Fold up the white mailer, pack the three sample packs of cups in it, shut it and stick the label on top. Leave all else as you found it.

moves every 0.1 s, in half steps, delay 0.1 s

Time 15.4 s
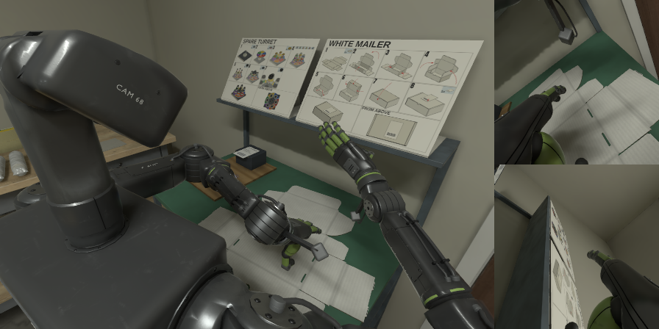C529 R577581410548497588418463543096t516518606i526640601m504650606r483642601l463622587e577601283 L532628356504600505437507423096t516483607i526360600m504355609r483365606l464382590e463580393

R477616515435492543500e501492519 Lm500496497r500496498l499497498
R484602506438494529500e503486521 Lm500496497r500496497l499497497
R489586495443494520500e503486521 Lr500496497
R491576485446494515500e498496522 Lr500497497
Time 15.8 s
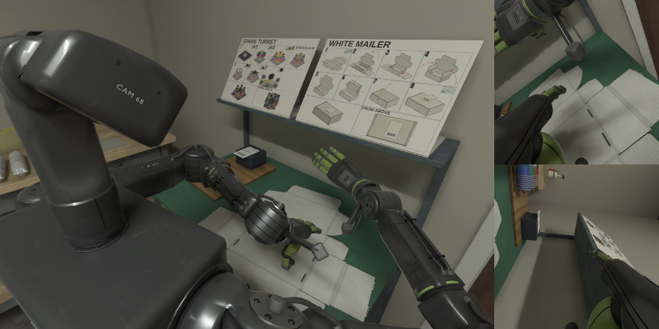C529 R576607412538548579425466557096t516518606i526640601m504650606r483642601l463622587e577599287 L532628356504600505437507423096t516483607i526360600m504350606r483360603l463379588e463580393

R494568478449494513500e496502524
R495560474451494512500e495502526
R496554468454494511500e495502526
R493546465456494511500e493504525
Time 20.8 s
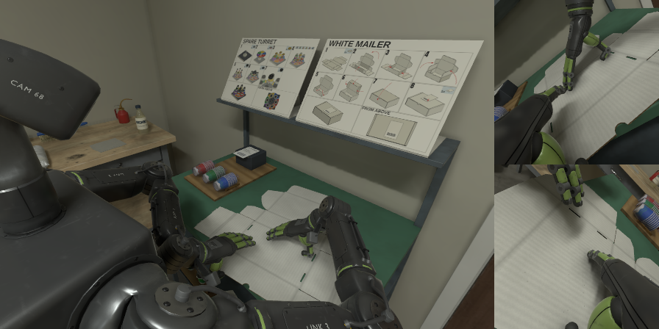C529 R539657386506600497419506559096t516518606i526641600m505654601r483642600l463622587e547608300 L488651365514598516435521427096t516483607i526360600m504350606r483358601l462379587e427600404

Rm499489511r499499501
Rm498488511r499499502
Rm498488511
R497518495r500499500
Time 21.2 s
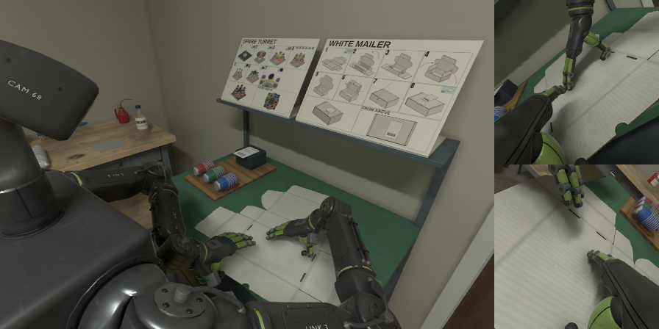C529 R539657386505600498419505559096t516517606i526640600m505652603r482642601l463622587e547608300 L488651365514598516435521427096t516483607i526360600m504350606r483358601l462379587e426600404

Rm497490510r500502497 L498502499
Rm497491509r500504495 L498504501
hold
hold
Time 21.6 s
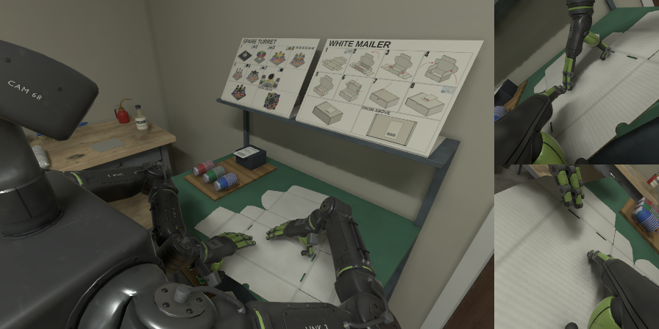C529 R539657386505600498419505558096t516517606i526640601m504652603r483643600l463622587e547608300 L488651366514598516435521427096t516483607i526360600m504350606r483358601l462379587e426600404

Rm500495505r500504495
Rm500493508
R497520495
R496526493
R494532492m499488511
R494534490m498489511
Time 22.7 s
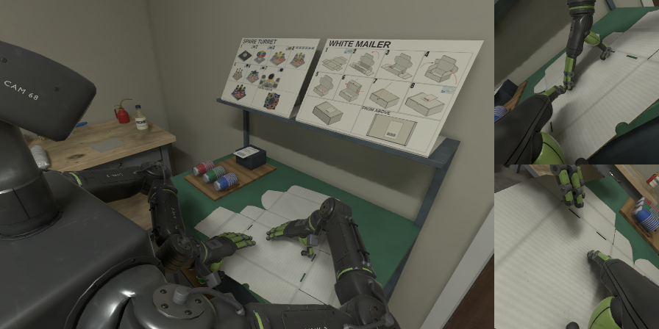C529 R539657386505600499419505559096t515518606i526640600m504653603r483644598l463622587e547608300 L488651366514598516435521427096t516483607i526360600m504350606r483358601l462379587e426601404

Rm500497503 L498552506
L502542509
Rm500496504 L513524522e490496508
Rm500493507 L522506535498500501500e490478516
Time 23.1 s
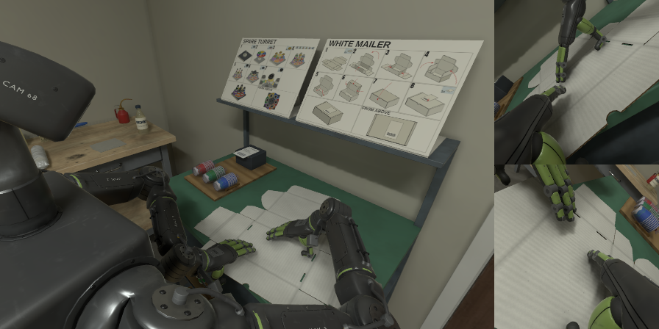C529 R539657386506600498419506559096t515519606i526641600m505654601r483645598l463622587e547608300 L488661367514598516435521427096t516483607i526360600m504350606r483358601l462379587e424604404

Rm500490510 L518484532492500508500
Ri500498502m499489511 L511466521486500513500
L506450518489500510500
L505438526e488454522
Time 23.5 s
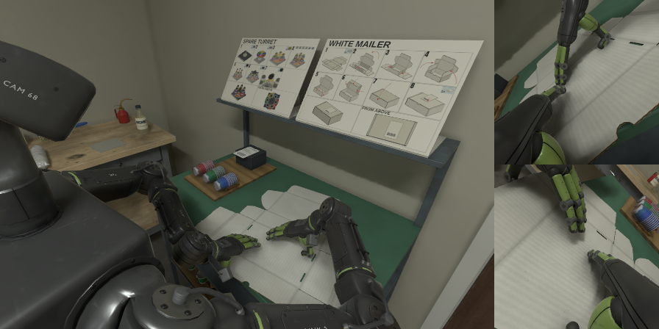C529 R539657386506600498419506559096t516519606i526641600m505654601r483645598l463622587e547608300 L492657373507599509434512426096t516484607i526360600m504350606r483358601l462379587e422598407

L512436540503500497500e484454523
L519440553506500493500e480456522
L524456564508500492500e476466519
L531474572508500492500e477476515
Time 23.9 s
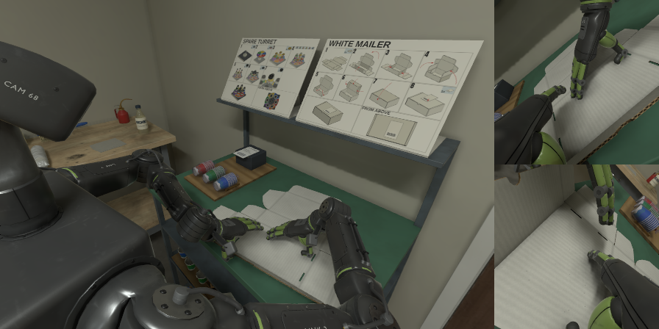C529 R539657386506600499420506559096t515519606i526640600m502653601r483645598l463622587e547608300 L495644382510599511434515426096t517485608i526360600m504350606r483358601l462379587e419589411

L533496571508500492500e483492508
L533514563508500492500e491506502
L528526551508500494500e499514498
L517526536505500495500e501510498
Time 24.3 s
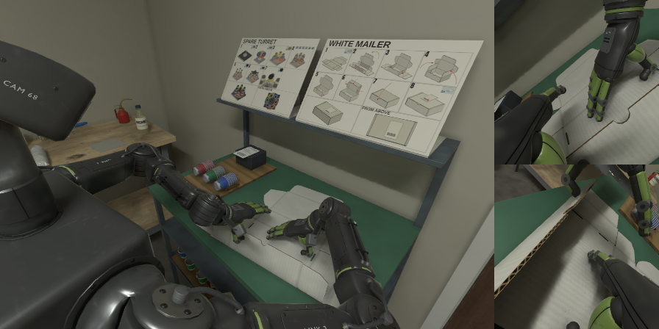C529 R539657386506600499420506560096t515519606i526640600m501653601r483645598l463622587e547608300 L503644395516597517435523428096t518485607i526360600m504350606r483358601l462379587e416588412

L490502491500500500500
R495540488 L465480451495500505500
L453486444497508505500
L452504456501518502500
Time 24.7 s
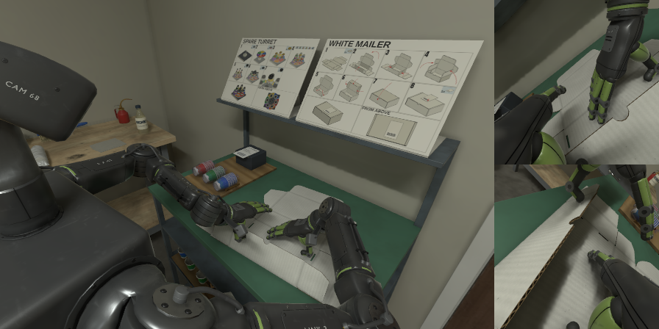C529 R539657386506600499420506560096t515519606i526640600m501653601r483645598l463622587e547608300 L500642391515598516434522428096t516483607i526360600m504350606r483358601l462379587e416588413

L451518473507526498500e457504513
L452522485512530495500e446500517
L455520492512532493500e440498515
L460518496512534493500
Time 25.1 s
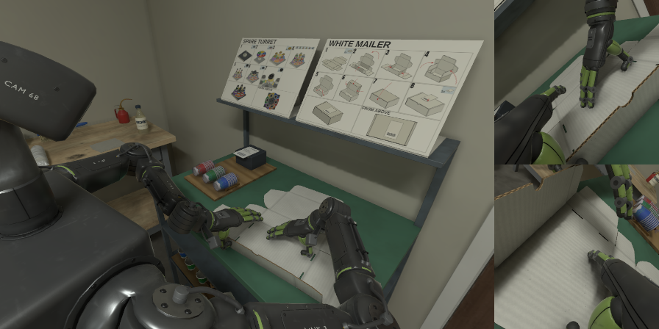C529 R539657386506600499420506560096t515519606i526640600m501653601r483645598l463622587e547608300 L490645386521596519422528444096t516483607i526360600m504350606r483358601l462379587e405588416

L463516500514534493500
L466514503514532493500
L467514506512532493500
L469514506512532493500e437488504
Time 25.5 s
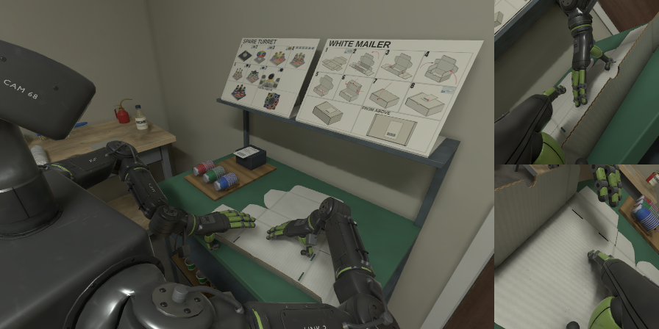C529 R539657386506600499420506560096t515519606i526640600m501653601r483645598l463622587e547608300 L483647387531592522413537468096t516483607i526360600m504350606r483358601l463379587e391588418

L469514508514530493500
L470514511512528495500
L474518520507518498500
L482520528
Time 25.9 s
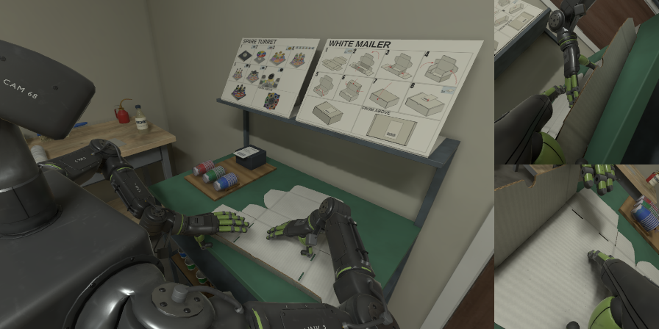C529 R539657386506600499420506560096t515519606i526640600m501653601r483645598l463622587e547608300 L477650389540589523410542491096t516483607i526360600m504350606r483358601l463379587e378587417

L491516518
hold
L500502500
hold
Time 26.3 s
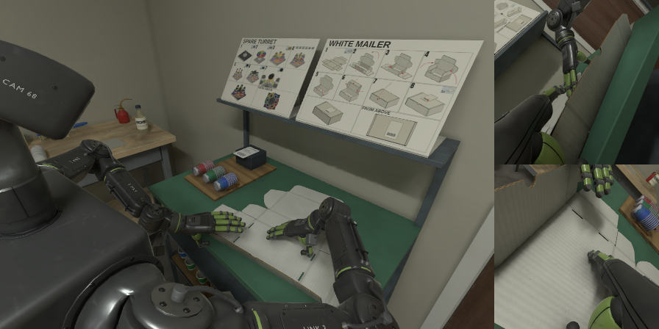C529 R539657386506600499420506560096t515519606i526640600m501653601r483645597l463622587e547608300 L475652392540589523410542492096t516483607i526360600m504350606r483358601l462379587e375587417

hold
hold
L500502500
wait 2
L501502498e502508499
Le486530492
L500502500e473544487
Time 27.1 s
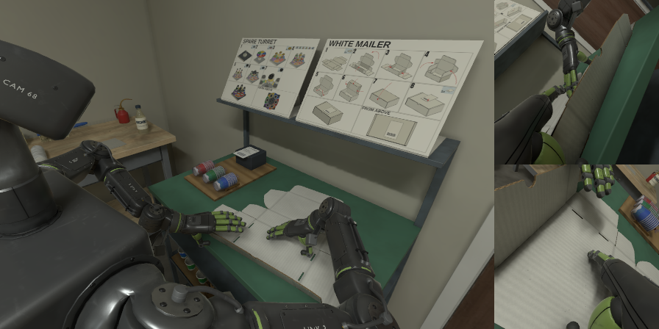C529 R539657386506600499420506560096t515519606i526640600m501653601r483645597l463622587e547608300 L476652392540589523410542492096t516483607i526360600m504350606r483358601l462379587e374590416

Le470550482
Le475550479
Le477550477
Le479548476
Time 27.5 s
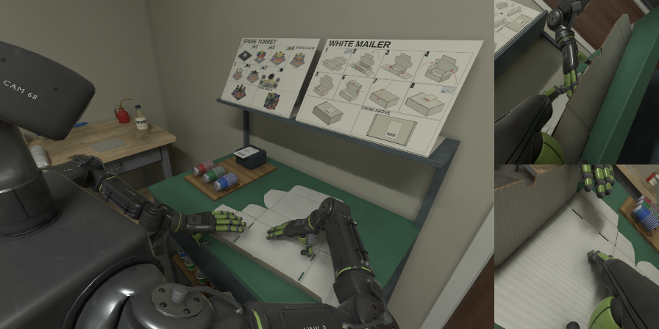C529 R539657386506600499420506560096t515519606i526640600m501653601r483645597l463622587e547608300 L476652392540589523410542492096t516483607i526360600m504350606r483358601l462379587e367601411

Le482546475
L499502502501500498500e486546474
Le489546472
Le491546471
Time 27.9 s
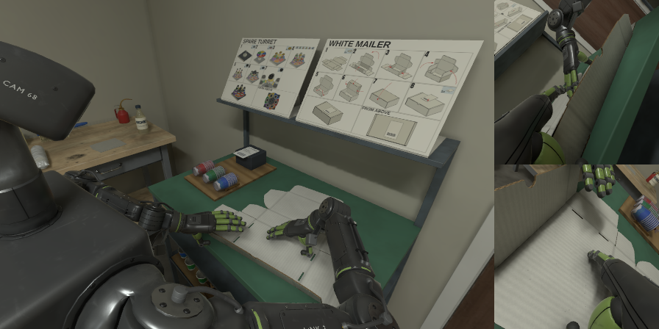C529 R539657386506600499420506560096t515519606i526640600m501653601r483645597l463622587e547608300 L475652392540589523410542493096t516483607i526360600m504350606r483358601l462379587e362611405

Le494544467
Le497546466
Le499544465
Le502532476
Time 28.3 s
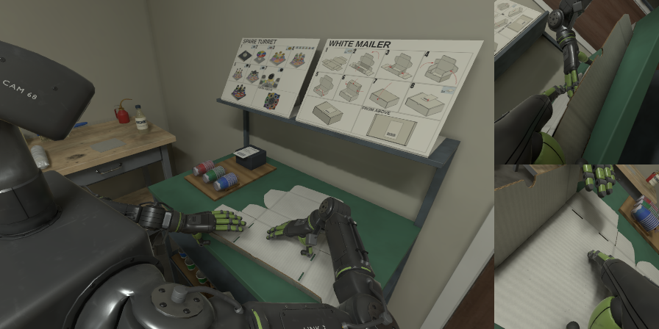C529 R539657386506600499420506560096t515519606i526640600m501653601r483645597l463622587e547608300 L476652392540589523410542493096t516483607i526360600m504350606r483358601l462379587e359621397

hold
hold
hold
L505498528499510496500
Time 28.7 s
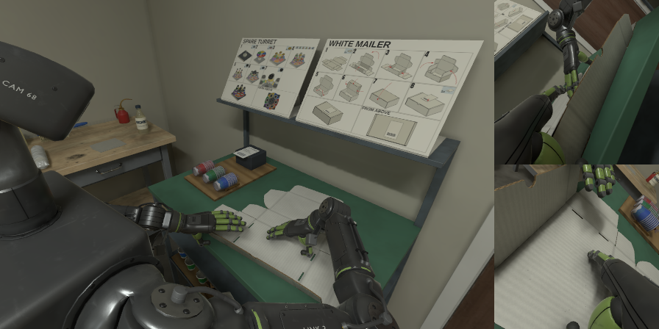C529 R539657386506600499420506560096t515519606i526640600m501653601r483645597l463622587e547608300 L476652392540589523410543493096t516483607i526360600m504350606r483358601l462379587e359623395

L513492551500522494500
L524484550500528494500
L533480532497532497500
L535480516496534501500
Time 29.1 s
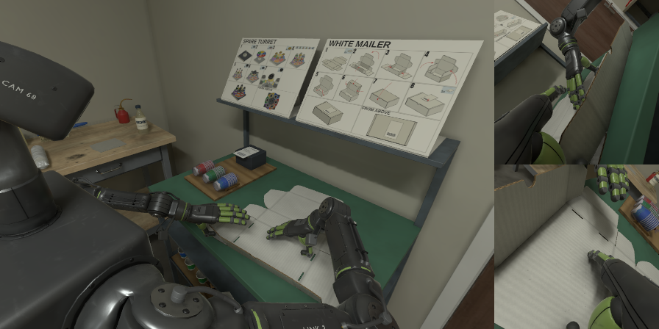C529 R539657386506600499420506560096t515519606i526640600m501653601r483645597l463622587e547608300 L481649400547587513412546510096t516483607i526360600m504350606r483358601l463379587e362610406

L536480503495532505500
L533484484493530504500e586376560
L527490484495522503500e593370545
L526496496498514501500e605356532
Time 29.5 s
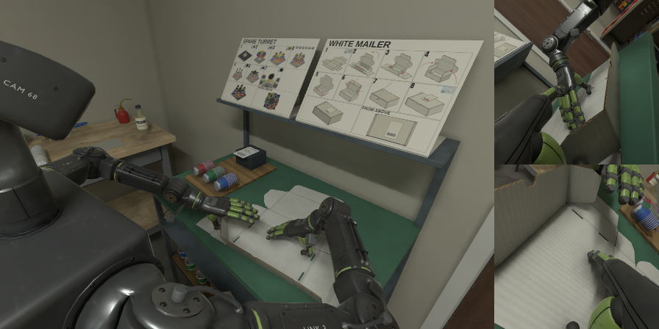C529 R539657386506600499420506560096t516519606i526640600m501653601r483645597l463622587e547608300 L488645400546589500415545527096t516483607i526360600m504350606r483358601l463379587e375586417

L520494501499516504500e623348514
L522492495498524506500e636358493
L527494482498532506500e636396478
L529498475497536503500e616448475
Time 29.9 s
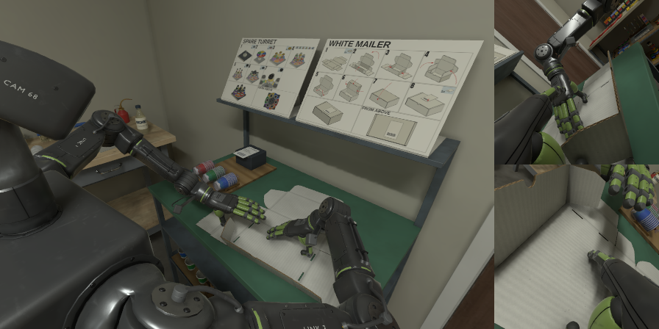C529 R539657386506600499420506560096t515519606i526640600m501653601r483645597l463622587e547608300 L494643399544589492420543541096t516483607i526360600m504350606r483358601l463379587e398560417

L529502470497536503500e597488478
L530508465496534501500e584514481
L530512456494532500500e575530483
L526518447492528498500e554548490
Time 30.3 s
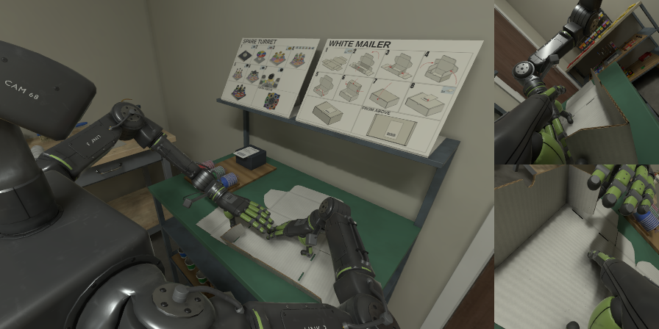C529 R539657386506600499420506560096t515519606i526640600m501653601r483645597l463622587e547608300 L501644391539589478433544559096t516483607i526360600m504350606r483358601l463379587e413559413

L518522447492520498500e535552495
L508522455494510498500e519550499
L498512477e501542504
L488494522502490501500e472526513
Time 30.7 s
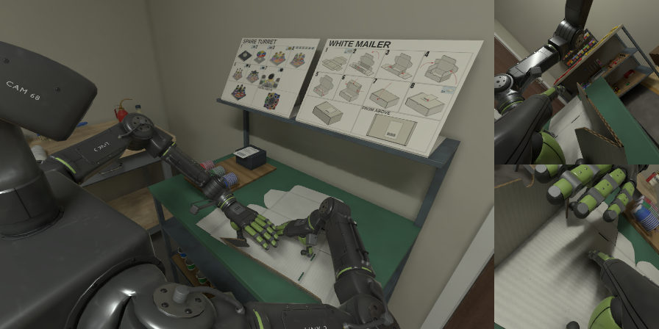C529 R539657386506600499420506560096t515519606i526640600m501653601r483645597l463622587e547609300 L503647382537588471439547564096t516483607i526360600m504350606r483358601l463379587e415567414

L480478561506480502500e450510518
L468478568508472502500e438498517
L460482558506466502500
L455480546504464499500
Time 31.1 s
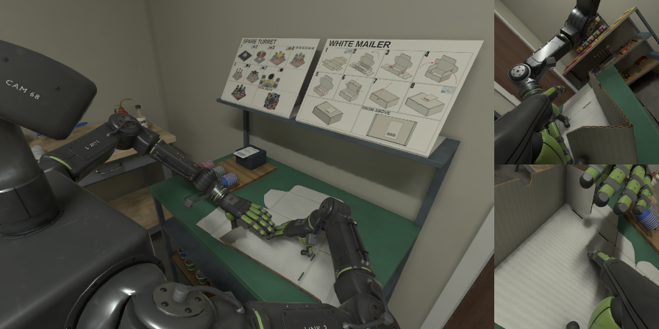C529 R539657386506600499420506560096t515519606i526640600m501653601r483645597l463622587e547608300 L497643395540590482427543553096t516483607i526360600m504350606r483358601l463379587e400566418

L459482547505468503500
L482496561507478514500
L510508581506488522500
R495542486 L527514592507496529500e601464479
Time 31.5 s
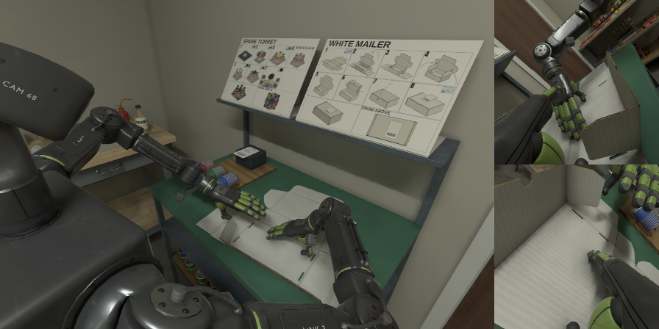C529 R539657386506600499420506560096t515519606i526640600m501653601r483645597l463622587e547608300 L493641409535594493415534541096t516483607i526360600m504350606r483358601l463379587e397559417

L529520595511502528500e603496480
L525530592515512523500e591540485
L519542584516518517500e579578490
L513542570516520510500e567590489
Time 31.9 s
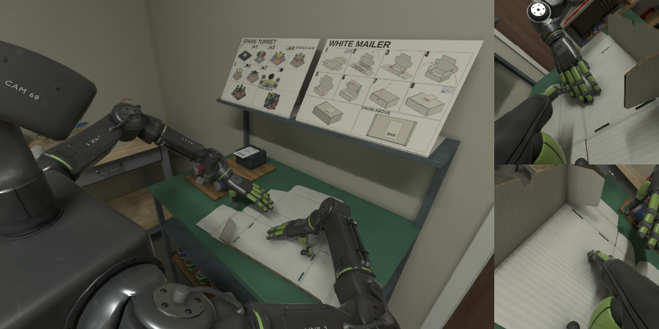C529 R539657386506600499420506560096t515519606i526640600m501653601r483645597l463622587e547608300 L499647430518598501415515550096t516483607i526360600m504350606r483358601l463379587e413562414

Re485512525 L507538560514520508500e562598483
L504538540511514507500e555596479
L501542513505506503500e542584482
L499534498
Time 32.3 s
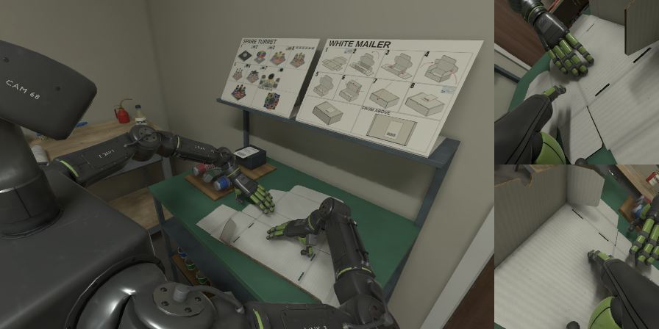C529 R539657386506600499420506560096t515519606i526640600m501653601r483645597l463622587e547608300 L500655439513599506420507560096t516483607i526360600m504350606r483358601l463379587e420577412

L497518495
hold
hold
hold
L495500495
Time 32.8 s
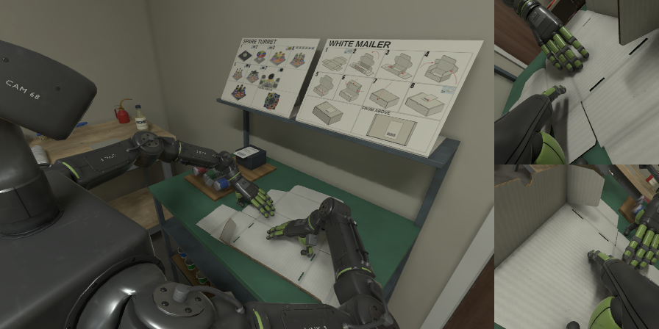C529 R539657386506600499420506560096t515519606i526640600m501653601r483645597l463622587e547608300 L501657439514599507420507560096t516483607i526360600m504350606r483358601l463379587e421578412

L500502492
L503504490
L503504488
L503504488
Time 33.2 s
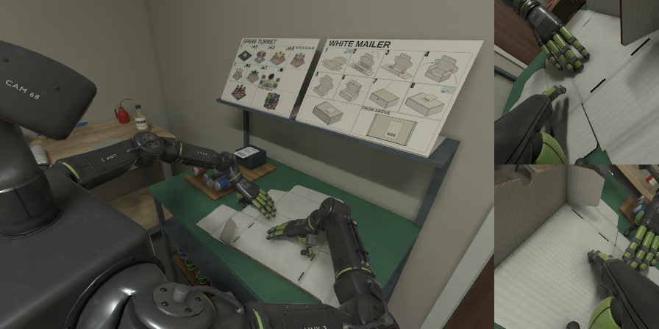C529 R539657386506600499420506560096t515519606i526640600m501653601r483645597l463622587e547608300 L502658438514599507420507560096t516483607i526360600m504350606r483358601l463379587e422579411

L503504488
L495500495
L493500496
hold
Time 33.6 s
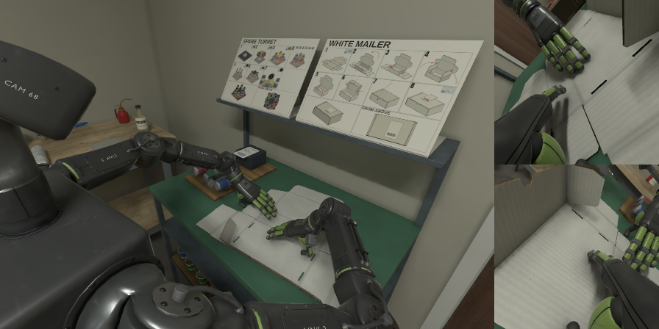C529 R539657386506600499420506560096t515519606i526640600m501653601r483645597l463622587e547608300 L502658438514599507420507560096t516483607i526360600m504350606r483358601l463379587e422579411

hold
hold
L495502495
L498502493
L500504492
L501504490
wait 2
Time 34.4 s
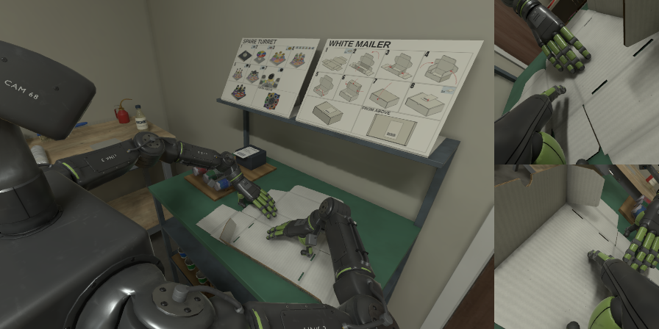C529 R539657386506600499420506560096t515519606i526640600m501653601r483645597l463622587e547608300 L503658438514599507420507559096t516484607i526360600m504350606r483358601l463379587e422579411

L501502490
L501500490
L501498490
L501494490
L503490488
L506484487
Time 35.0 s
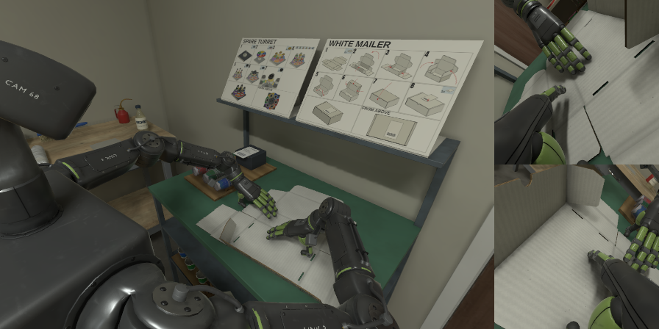C529 R539657386506600499420506560096t515519606i526640600m501653601r483645597l463622587e547608300 L503656437514599507420507560096t516485608i526360600m504350606r483358601l463379587e422578411

L508480486
L510476484
L513472481500500500500
L519466476
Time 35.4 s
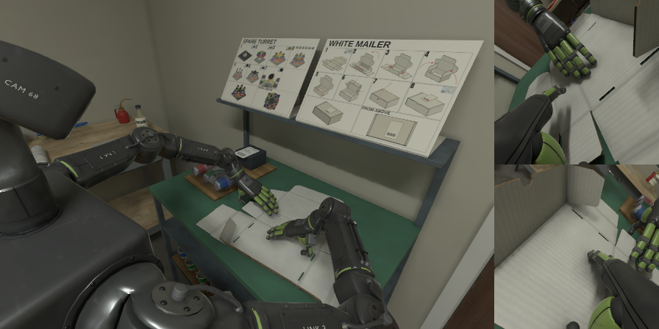C529 R539657386506600499420506560096t515519606i526640600m501653601r483645597l463622587e547608300 L504651437513599508420506559096t517487608i526360600m504350606r483358601l463379587e422574411

L524464471
L524470473
L519482476
R495542488 L511496482
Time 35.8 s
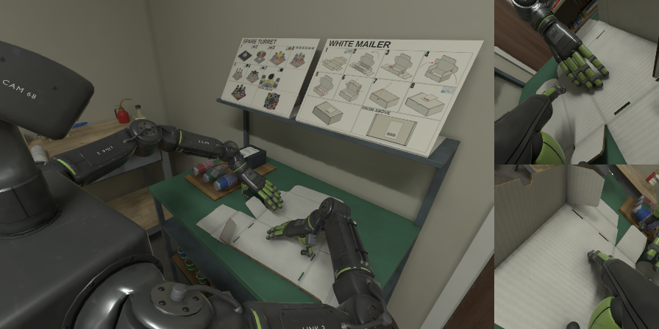C529 R539657386506600499420506560096t515519606i526640600m501653601r483645597l463622587e547609300 L508644434514599508420506559096t516486607i526360600m504350606r483358601l463379587e423568411

L506504487
hold
hold
L485516500498502499500
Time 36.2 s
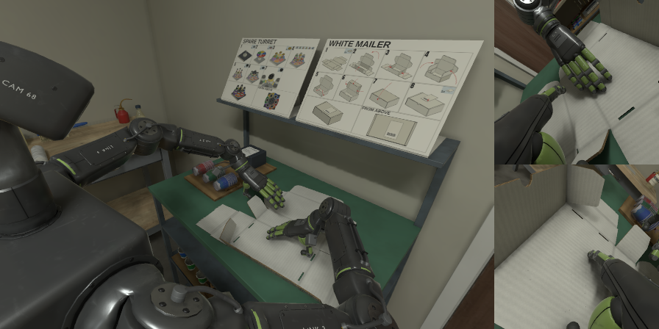C529 R539657386506600499420506560096t515519606i526640600m501653601r483645597l463622587e546609300 L508643433513599508420506559096t516485607i526360600m504350606r483358601l463379587e423568410

L470526511496502499500e497550505
L465540516e493568504
L466550518e499572498
L472552513e513564491
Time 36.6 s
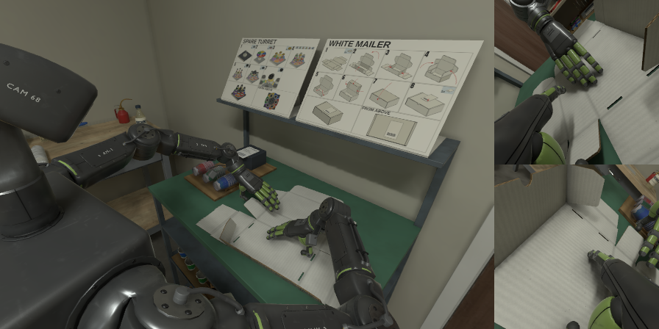C529 R539657386506600499420506560096t515519606i526640600m501653601r483645597l463622587e547609300 L503650437514599506420508560096t516483607i526360600m504350606r483358601l463379587e419576413

L479546509
L495532495
L510514484501500498500
L525496476499500496500
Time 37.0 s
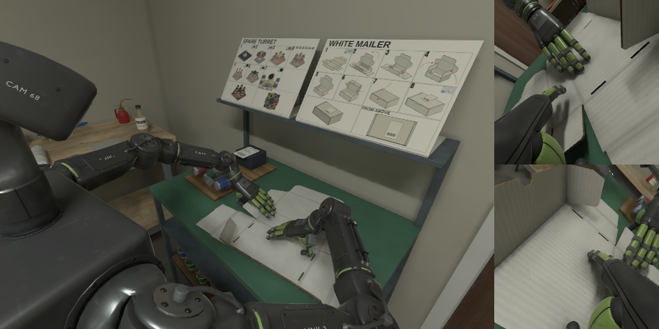C529 R539657386506600499420506560096t515519606i526640600m501653601r483645597l463622587e547609300 L503657437514599506420508560096t516483607i526360600m504350606r483358601l463379587e420581412

L534480472496500493500
L535460470491500487500
L532448471490498485500
L535450468490498485500
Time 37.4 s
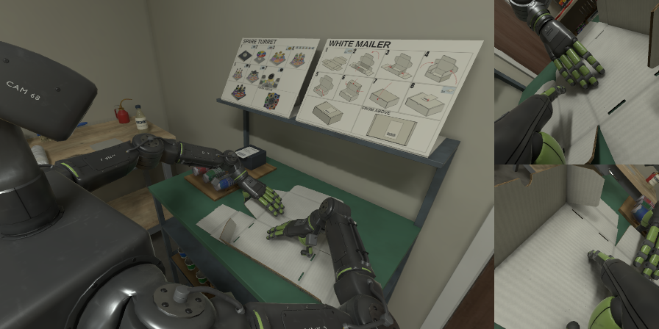C529 R539657386506600499420506560096t515519606i526640600m501653601r483645597l463622587e547609300 L511650431522597501421518559096t516483607i526360600m504350606r483358601l463379587e421579411

L543460462490500485500
L549478457490500485500
L549498455490498485500
L547518456490498485500
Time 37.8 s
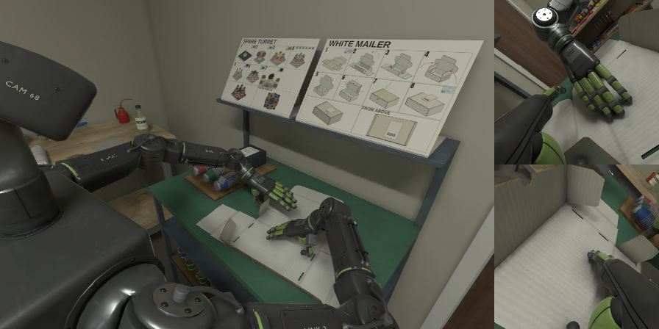C529 R539657386506600499420506560096t515519606i526640600m501653601r483645597l463622587e547609300 L523644423533594493423531556096t516483607i526360600m504350606r483358601l463379587e425581409

L540534459490498485500
L527538468491498487500
L509530482494500492500
L482498504501500502500
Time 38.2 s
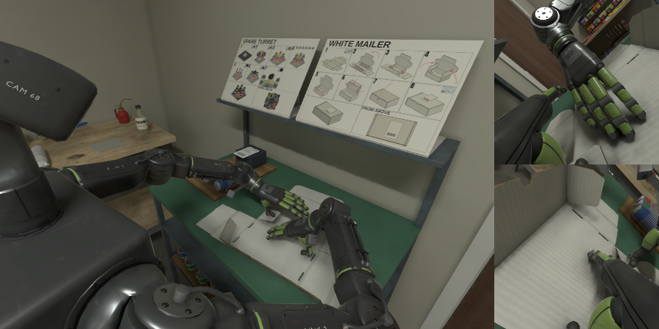C529 R539657386506600499420506560096t515519606i526640600m501653601r483645597l463622587e547609300 L531651417541590487426541553096t516483607i526360600m504350606r483358601l463379587e432592403

L457464522510500511500
L438454537514500516500
L423472548512502518500
L414480545509502515500
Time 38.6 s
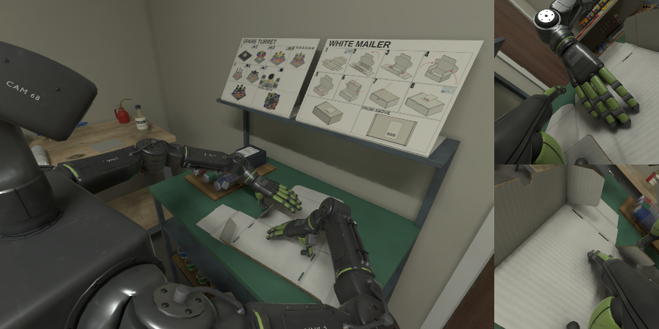C529 R539657386506600499420506560096t515519606i526640600m501653601r483645597l463622587e547609300 L519644425532595495423529557096t516482607i526360600m504350606r483358601l463379587e423580411

L408478527503504511500
L405474508498506508500
L402478497494504507500
L402494495493504511500
